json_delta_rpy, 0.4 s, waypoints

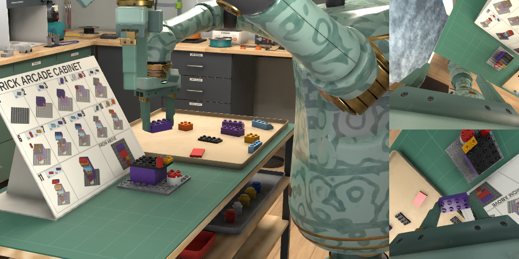R 466 -226 111, -1 0 -100, 70 72 0, 62. L 446 217 306, 0 0 -100, 0 -100 0, 110. Base. Camera 265 1314 499, 7 -97 -25, -100 -8 1

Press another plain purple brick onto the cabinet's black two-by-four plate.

{"right": {"position": {"x": -0.1, "y": -0.3, "z": 0.0}, "grip": 0.48}, "left": {"position": {"x": -0.2, "y": -0.3, "z": 0.1}}, "base": {"forward": 39.1, "left": 80.1, "turn_left": -5.4}}
